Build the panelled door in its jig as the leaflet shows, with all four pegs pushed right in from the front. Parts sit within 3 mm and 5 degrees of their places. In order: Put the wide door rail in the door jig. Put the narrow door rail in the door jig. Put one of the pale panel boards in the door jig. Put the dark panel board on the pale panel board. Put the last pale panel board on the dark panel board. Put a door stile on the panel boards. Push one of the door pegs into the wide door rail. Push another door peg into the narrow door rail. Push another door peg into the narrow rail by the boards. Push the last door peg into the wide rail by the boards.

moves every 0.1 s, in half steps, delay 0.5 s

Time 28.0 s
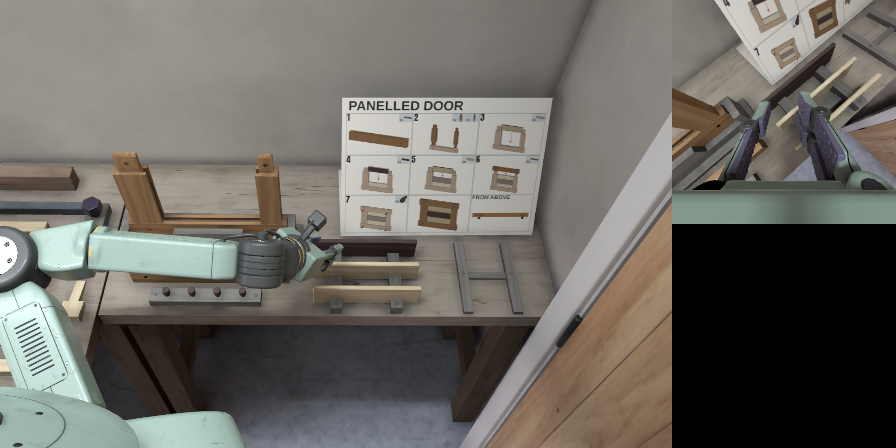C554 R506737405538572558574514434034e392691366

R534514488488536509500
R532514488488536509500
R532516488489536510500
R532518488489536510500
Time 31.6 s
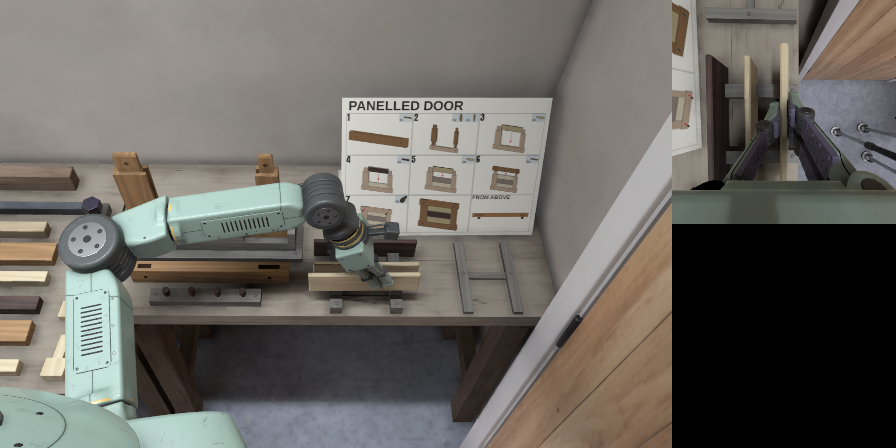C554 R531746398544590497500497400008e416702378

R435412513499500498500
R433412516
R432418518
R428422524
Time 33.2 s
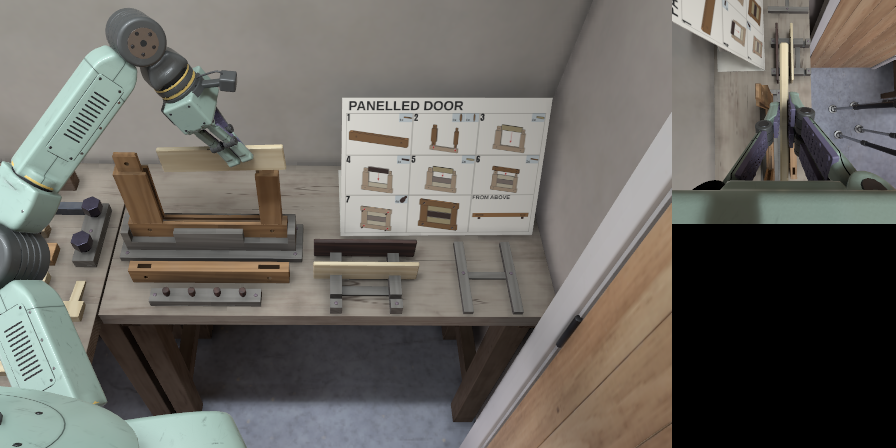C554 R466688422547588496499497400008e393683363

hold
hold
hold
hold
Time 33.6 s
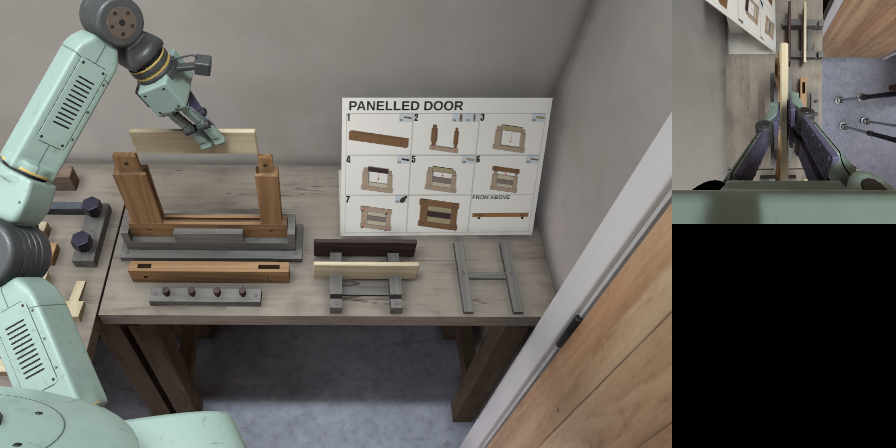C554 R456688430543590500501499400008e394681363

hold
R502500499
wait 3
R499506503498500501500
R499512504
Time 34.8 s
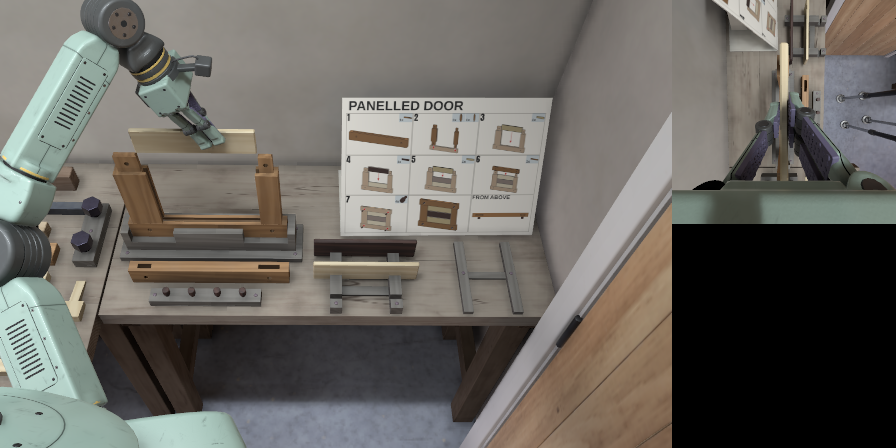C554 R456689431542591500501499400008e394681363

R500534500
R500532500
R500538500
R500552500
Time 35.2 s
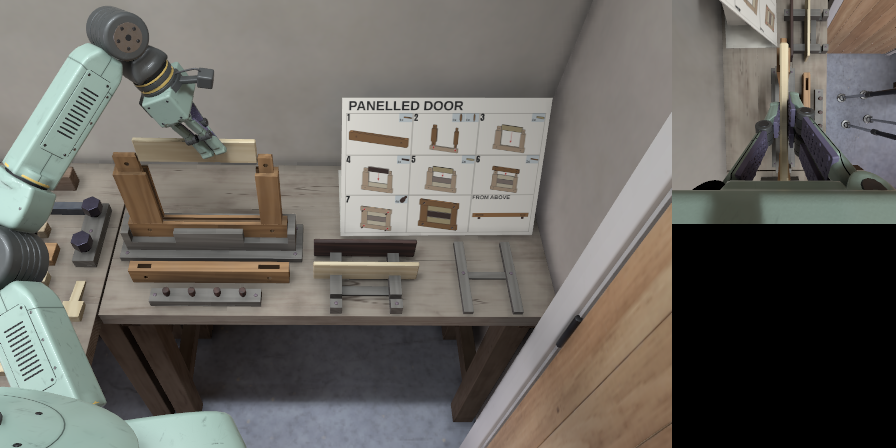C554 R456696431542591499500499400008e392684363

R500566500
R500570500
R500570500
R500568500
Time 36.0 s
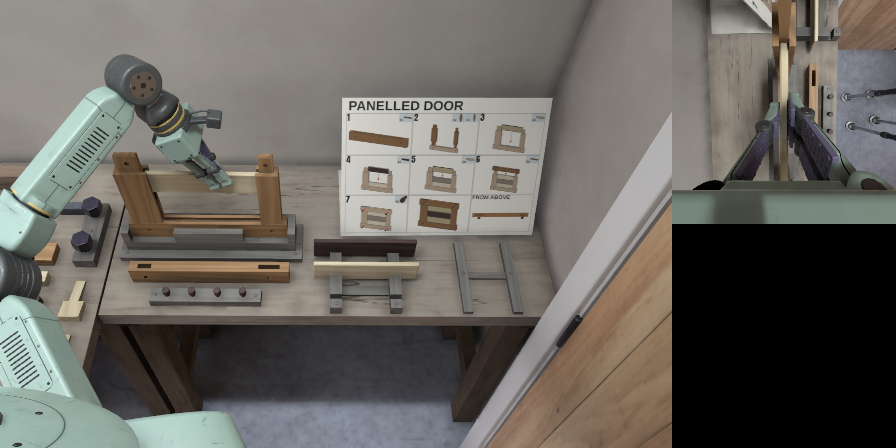C554 R456718431542591499500499400008e385697362

R500538500
R499522498
R500514500
hold
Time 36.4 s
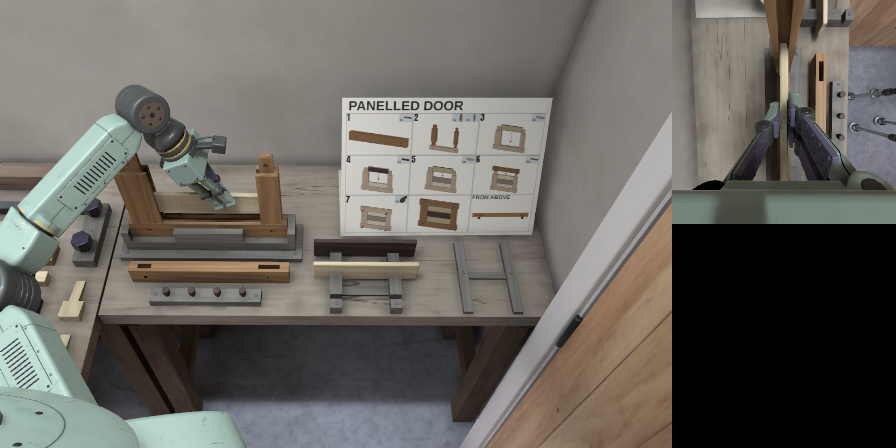C554 R456733431542591499500499400008e382705361

hold
R500504500500498500510
R500504500500498500509
hold
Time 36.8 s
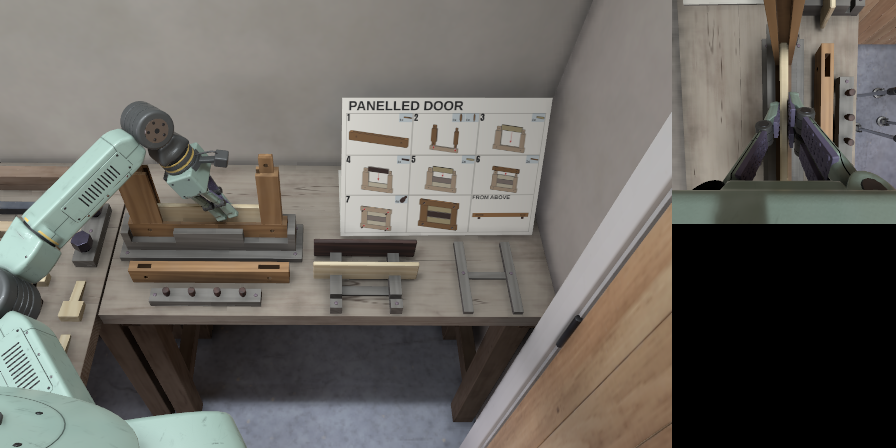C554 R456740431542591499500499400008e381710360

hold
hold
hold
hold
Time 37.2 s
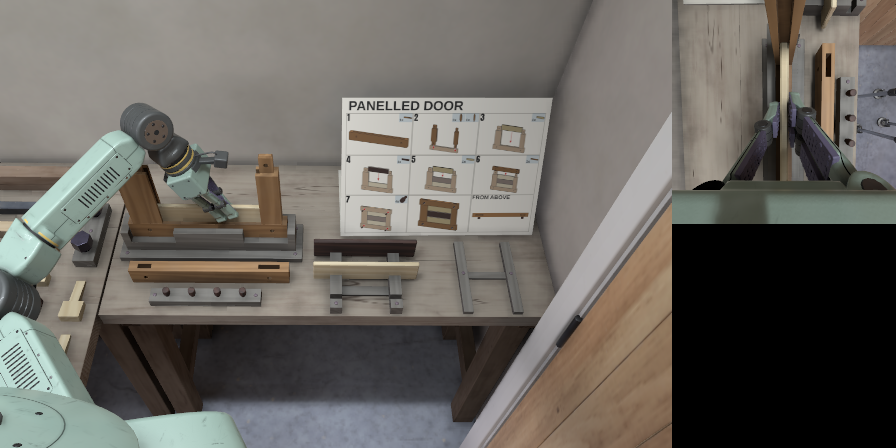C554 R456741431542591500501499400012e380711360

R500486500500500500509
R500470500
R500452500
R503446497501502502500
R514454480504502505500
R529466462505502507514
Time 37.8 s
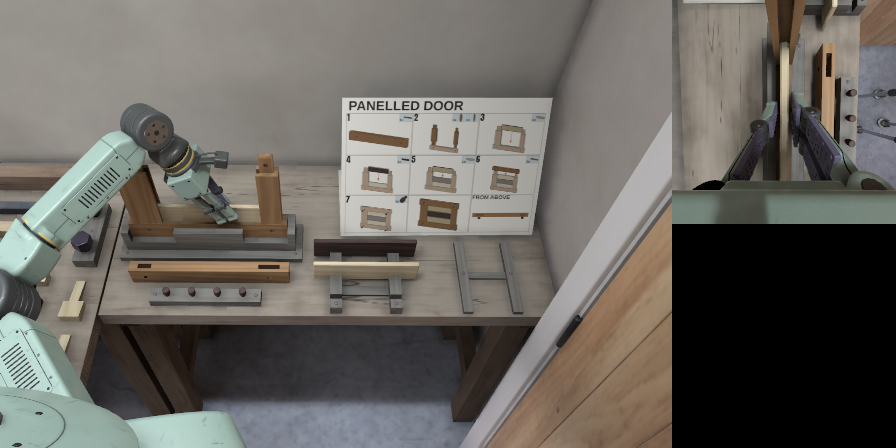C554 R456741431542591500501499400017e380711360

R549474442507502508500
R568478430506502506500
R581488430504500505500
R591498439503500503500
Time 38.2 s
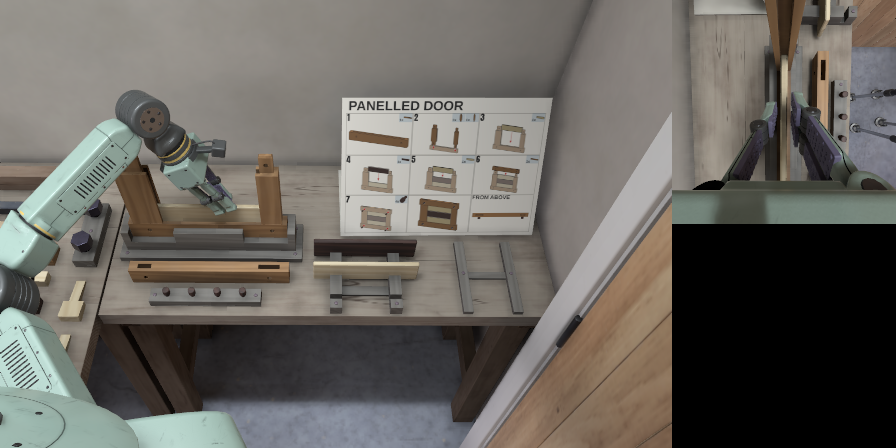C554 R456732431542591500500499400020e382706361

R598514458
R604526477501502502500
R605536496
R602542512499500498500
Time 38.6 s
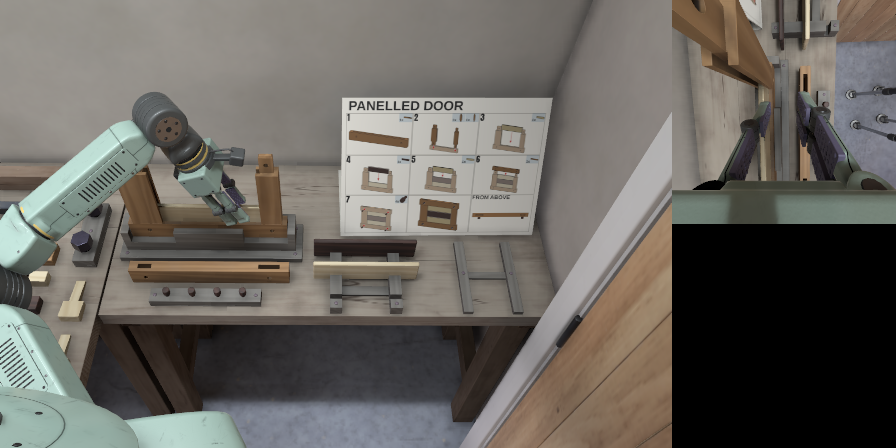C554 R466726419537593504499504400033e381700359

R599546526
R596548535499498496500
R593548540498498494500
R593548545497498492500
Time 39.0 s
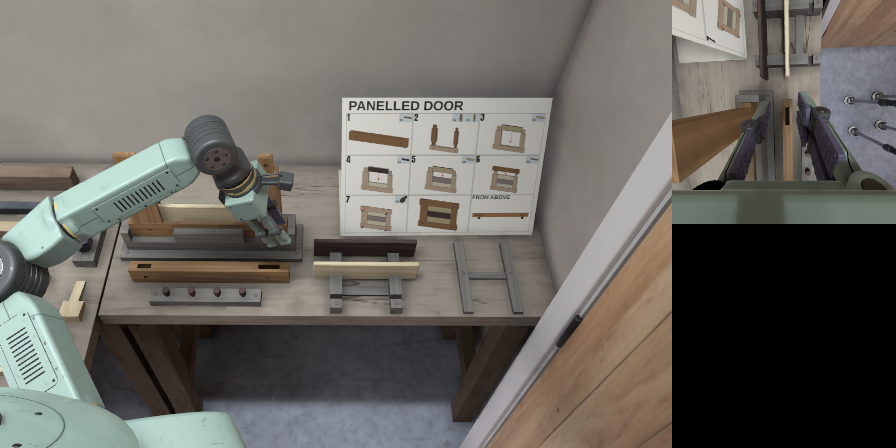C554 R487728410534594505499506400033e389697365

R582542543495498493500
R567536537495498493500
R543524525497498492500
R524516515497498492500
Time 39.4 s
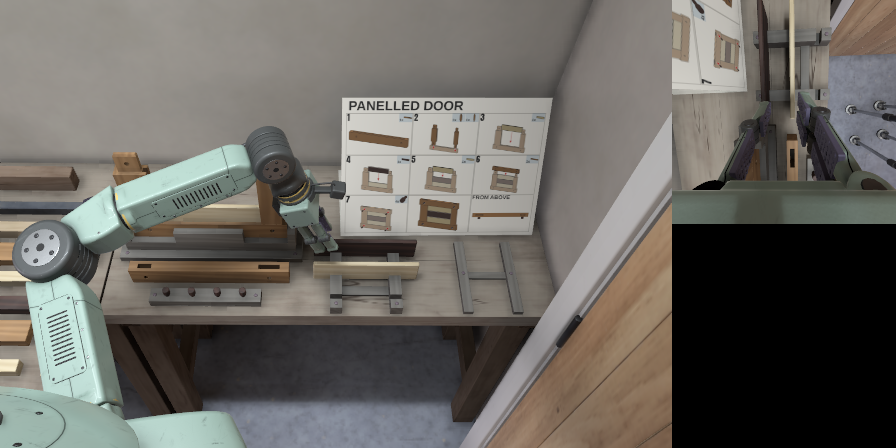C554 R508738414535594504499505400033e406699374

R509508507
hold
hold
R500500500
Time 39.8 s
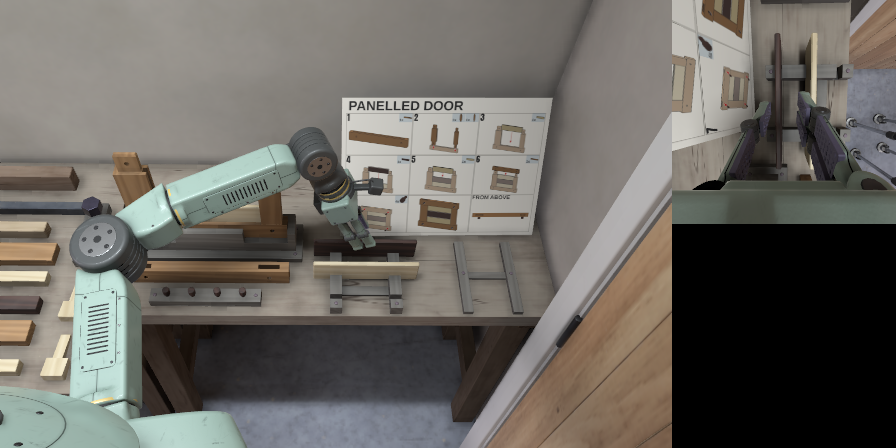C554 R525746422539592501500501400033e422704380

R500502500
R504508501
R509518501
R515530501
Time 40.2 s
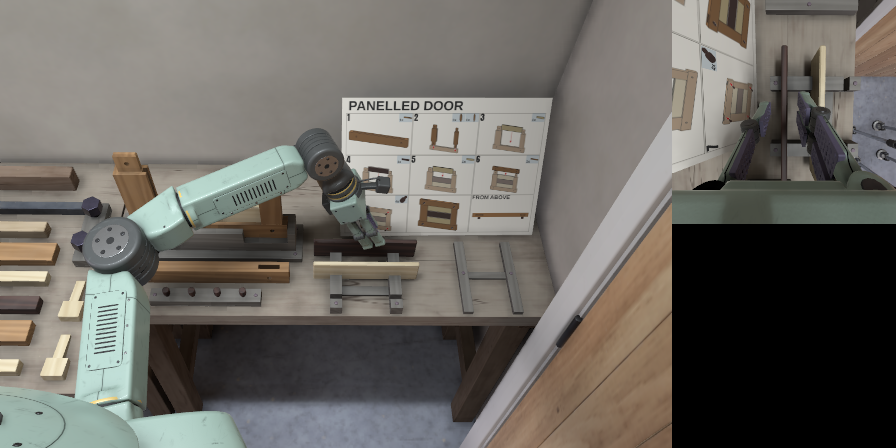C554 R529748424542591500501500400033e425707381

R519540499
R517536500
R511526500500498500466
R506516500
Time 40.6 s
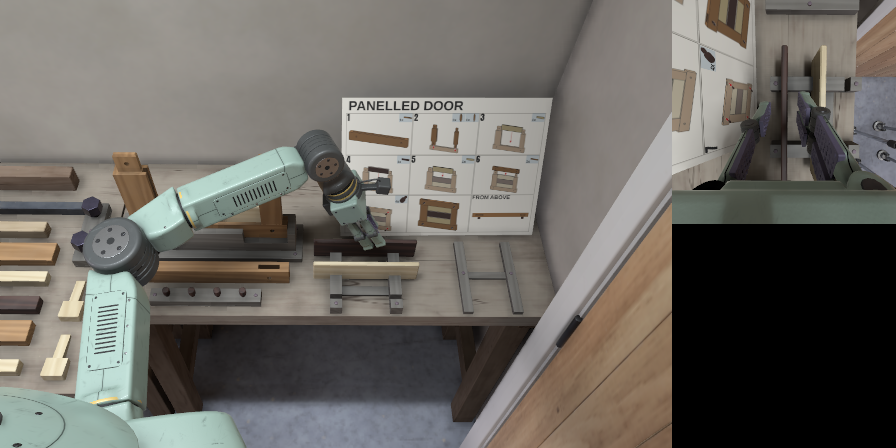C554 R529750424542591500501500400033e425707381

R506510500
hold
hold
R498500501
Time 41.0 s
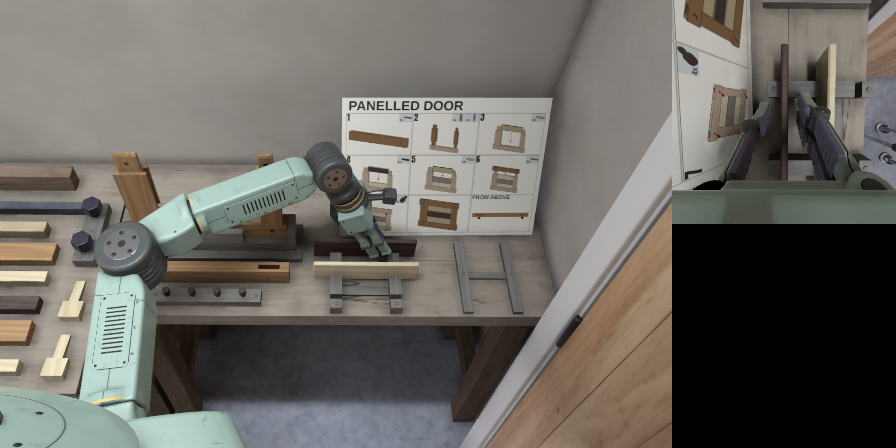C554 R533757424542591500501500400033e428710381

hold
hold
hold
R500486500
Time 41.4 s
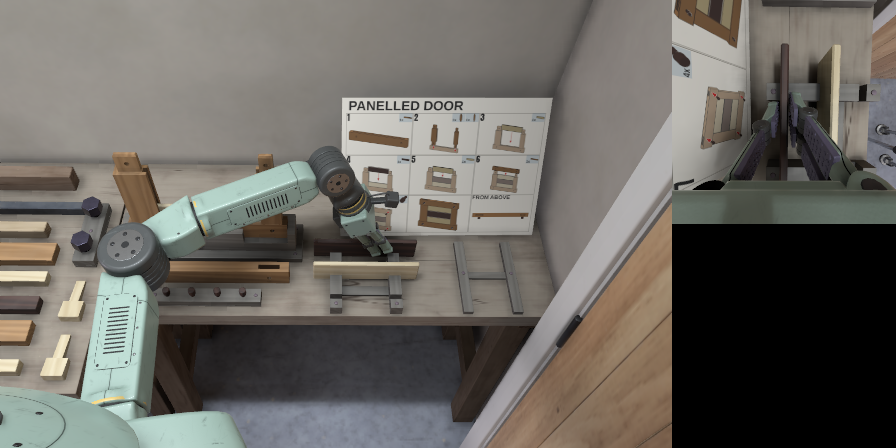C554 R534759424542591501502500400009e428712382

R500474500
R500460500
R497454499499500498500
R487446494497500497500
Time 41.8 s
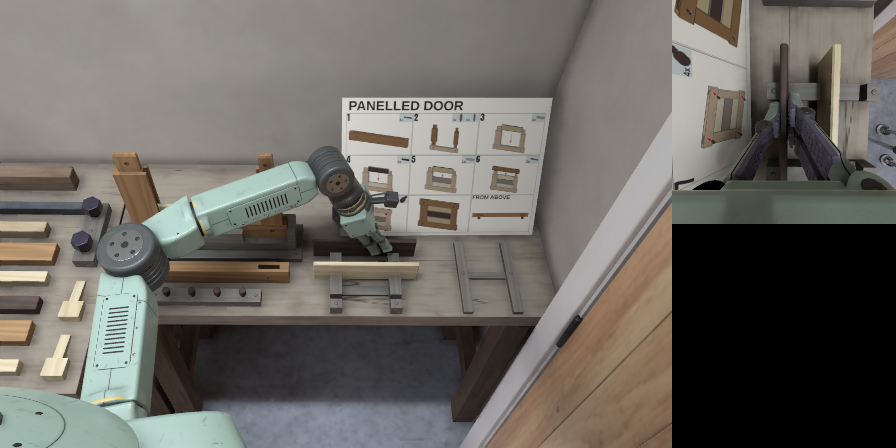C554 R534759424542591501502500400008e428712382

R473440491494498494500e473490495
R460426485493498492500
R452414479494500494500
R449404476494500496500
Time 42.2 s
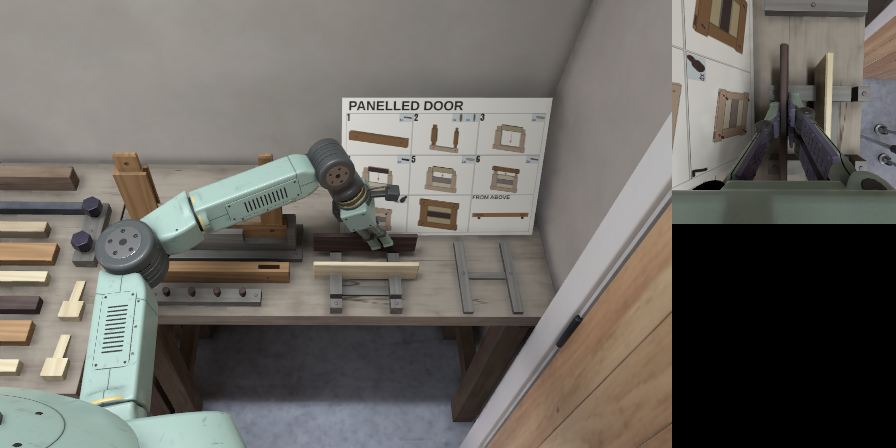C554 R534753424542591501502500400008e429709382

R448402474495500498500
R447402477497500497500
R446402479
R443406484497500499500
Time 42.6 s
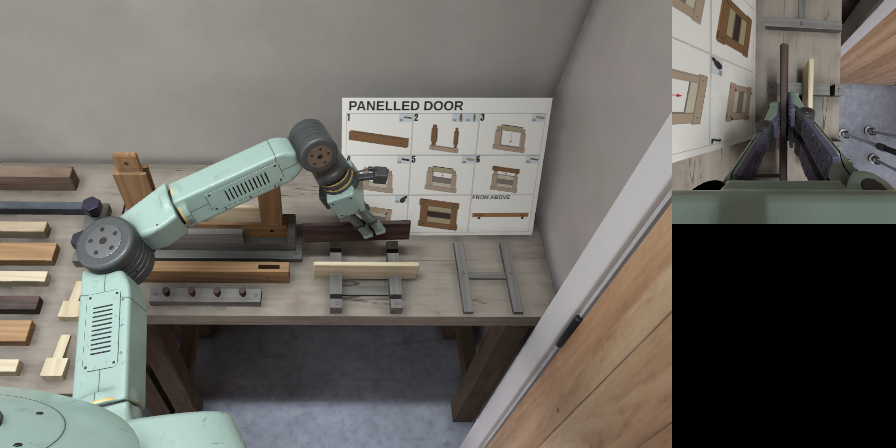C554 R527739422547588498503496400008e423706380

R438406488
R430414496
R422420503
R413432513501500502500
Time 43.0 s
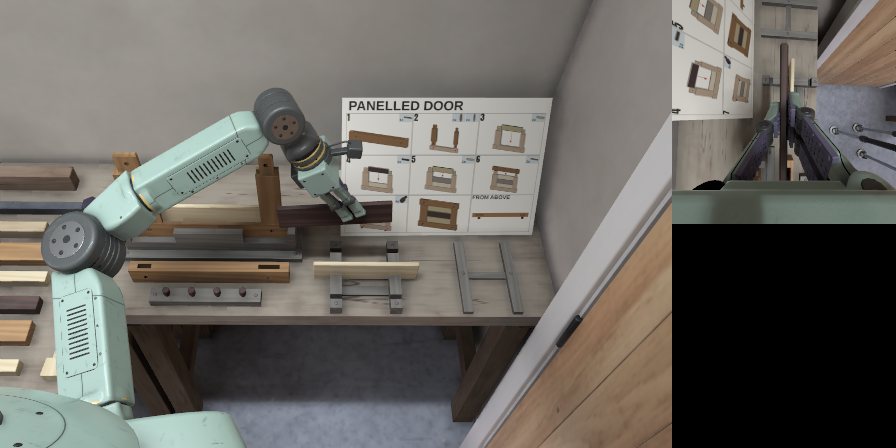C554 R516718417549587496503494400008e414697377

R408444521503502503500
R404460529503502503500
R400470534503500503500
R396484542504500505500
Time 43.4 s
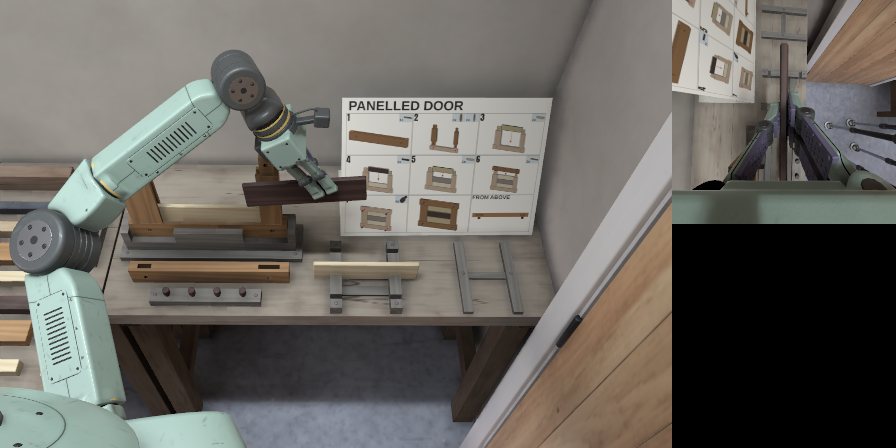C554 R502699415549587496503493400008e407689373

R399492543505502507500
R411502541505502507500
R428508535506502506500
R449510525506500506500
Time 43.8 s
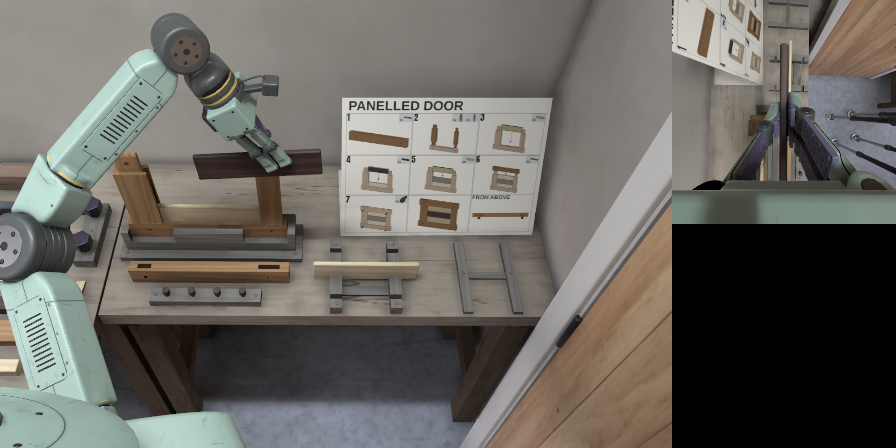C554 R482688419548588497502495400008e401684368

R473510514505500507500
R489506506
hold
hold
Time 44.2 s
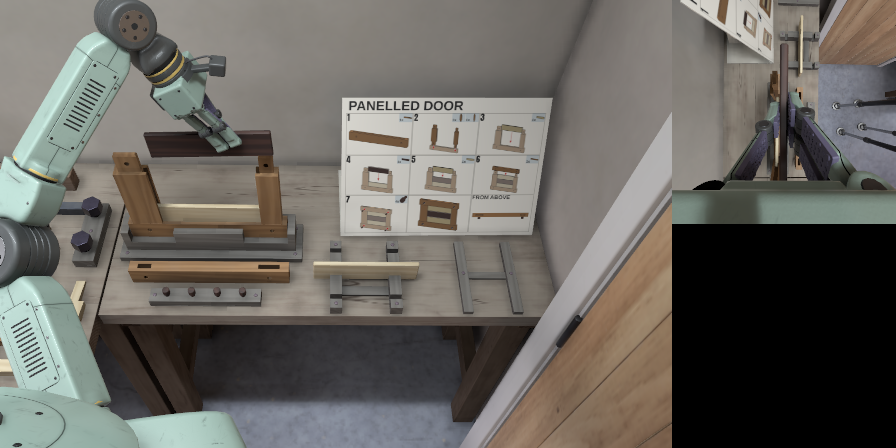C554 R461686428545589499501498400008e396683365

hold
R502506499502500499500
R502514499
R500526500
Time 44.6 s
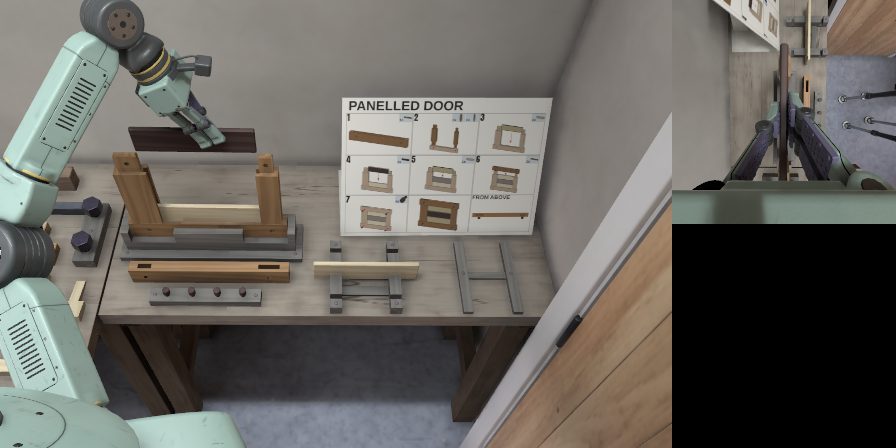C554 R456688431542591501501501400008e395683364

R500534500
R500544500
R500546500
R500540500
R500532500
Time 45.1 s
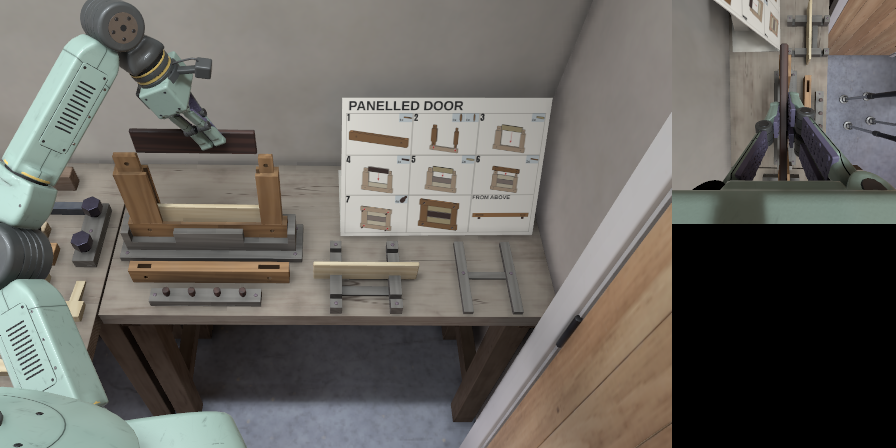C554 R456689431542591502501502400008e393684364

R500534500
R500544500
R500556500
R498566501
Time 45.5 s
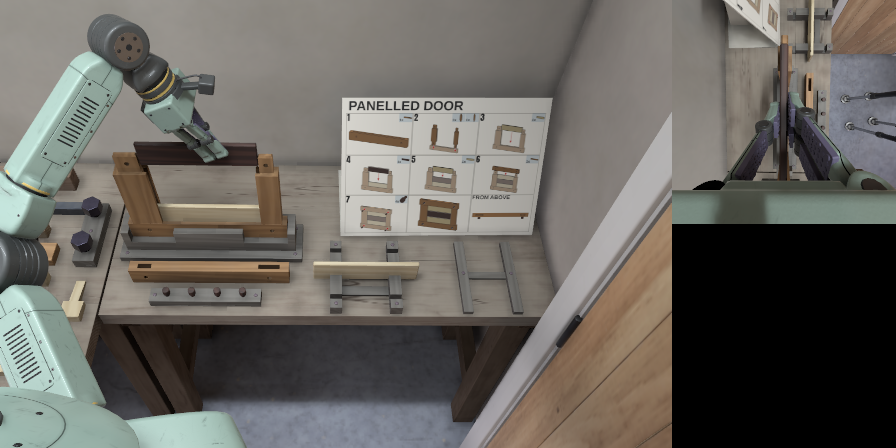C554 R456698431542591502501502400008e390689363

R500572500
R500566500
R500552500
R500536500
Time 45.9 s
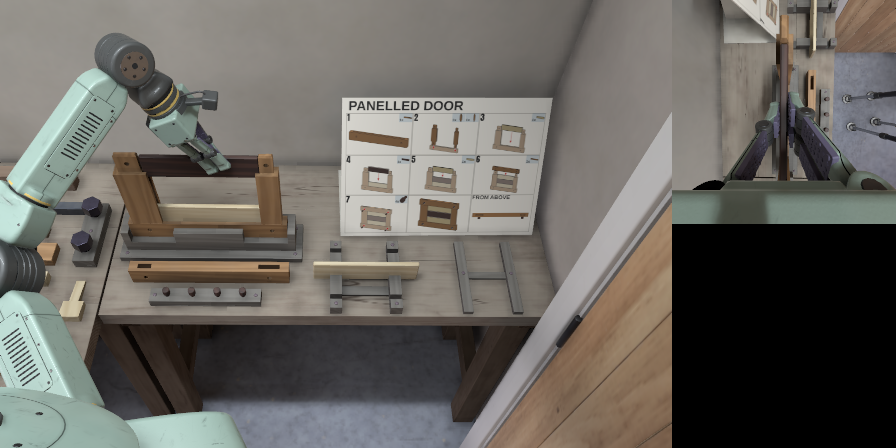C554 R456706431542591502501502400008e387694363

R500524500
R500514500
hold
hold
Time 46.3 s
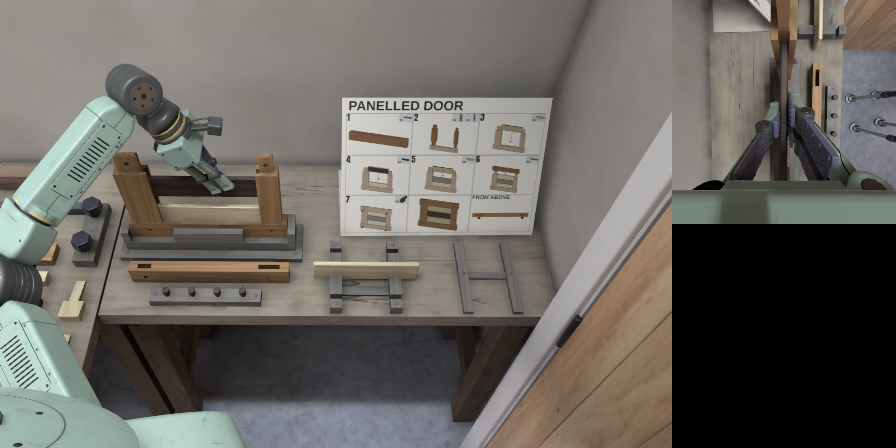C554 R456721431542591502501502400008e383702362

R500502500500500500510
R500502500500500500509
hold
hold
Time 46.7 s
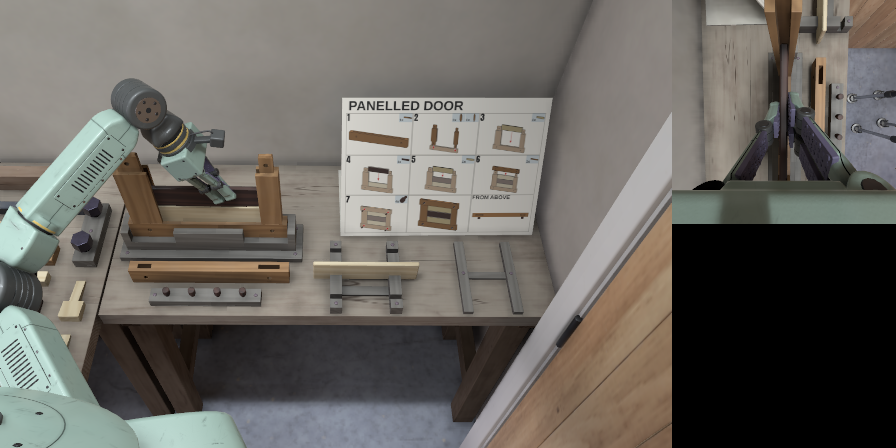C554 R456727431542591502501502400008e382706361

hold
hold
R500484500500500500509
R500468500
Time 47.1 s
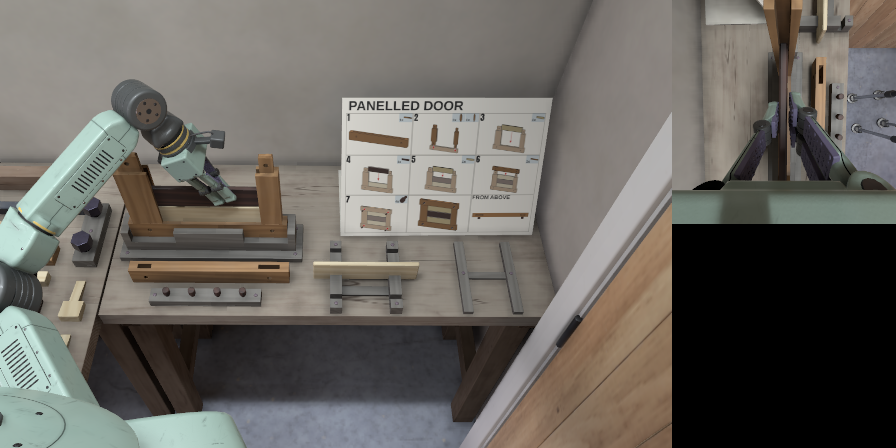C554 R456727431542591502501502400015e382706361

R500454500
R502448495
R516456479501500497500
R532468459503502497508
R551478437504502499500
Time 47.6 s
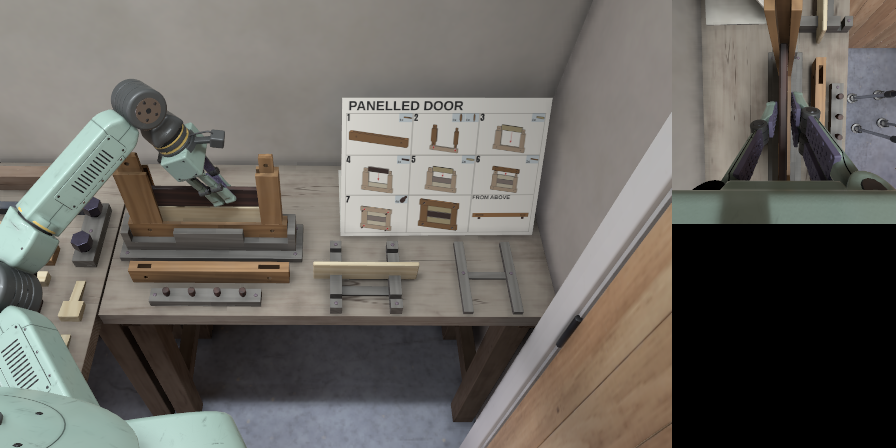C554 R456726431542591502501502400017e382705361

R569486426504500499500e494500496
R584500427
R592514437501502497500
R599530451
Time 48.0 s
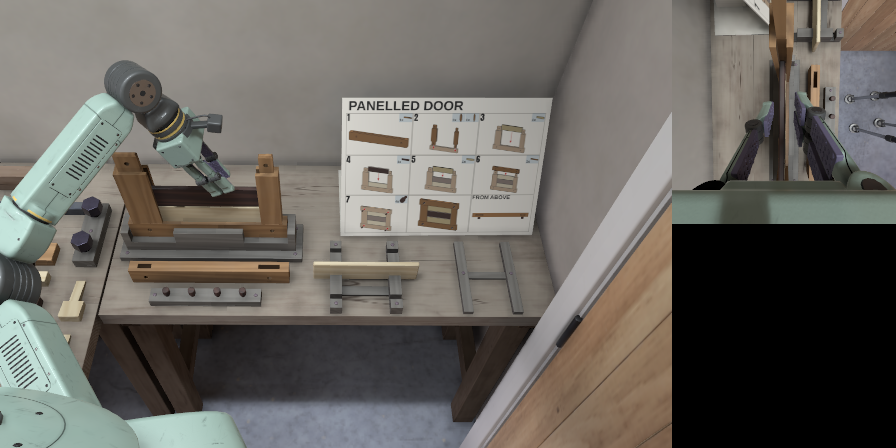C554 R457716429543590502501502400026e384700362

R600542466
R601554480
R599560492
R596564501497500499500
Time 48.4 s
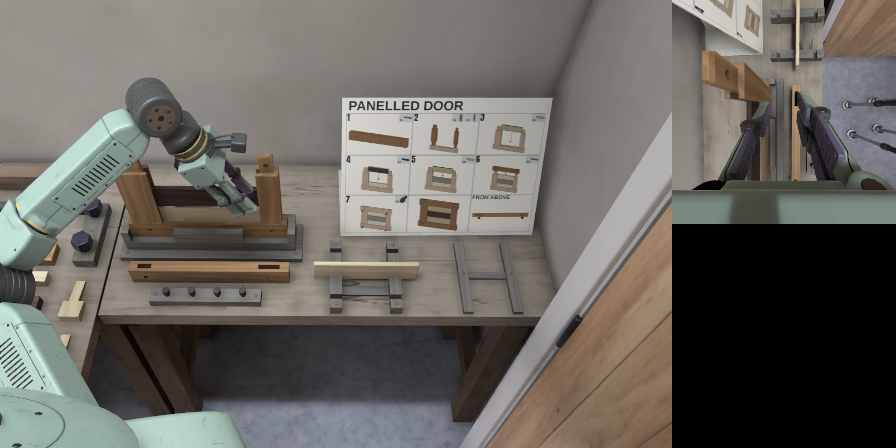C554 R471713415543590505501505400034e383699361

R593566509
R592570513498500501500
R591570516
R582562515498500501500
